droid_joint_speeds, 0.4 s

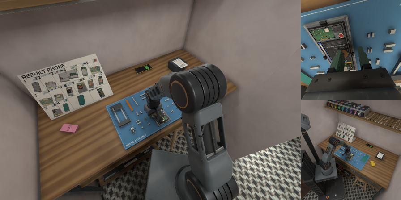R joints -34 31 116 -1 34 -6, 398 227 41, 0 -1 -100, -66 75 -1, 38. Torso joints 526. Base. Head 10 53. Camera 14 179 695, 60 10 -80, 17 -99 0

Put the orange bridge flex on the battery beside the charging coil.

[-0.12, 0.04, -0.27, 0.00, 0.24, 0.12, 0.74, 0.000, 0.000, 0.000, 0.000, 0.00, 0.00]
